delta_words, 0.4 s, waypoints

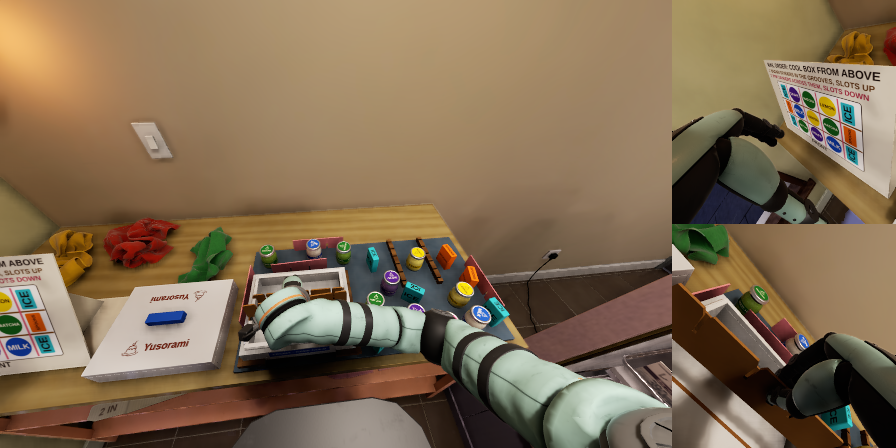R -93 506 263, 3 99 11, -12 -10 99, 0, tips 13 35 104, 18 44 105, 4 45 105. L -598 322 141, 0 100 0, 99 0 -16, 81, tips 13 10 103, 18 -89 104, 3 -90 105. Base. Camera 646, 1 69 73, 100 -1 0

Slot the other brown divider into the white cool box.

R left 1 down 11 near 1 tipaway 0t506535477i497475485m500486492 L right 1 away 1 tipaway 0 B500500500
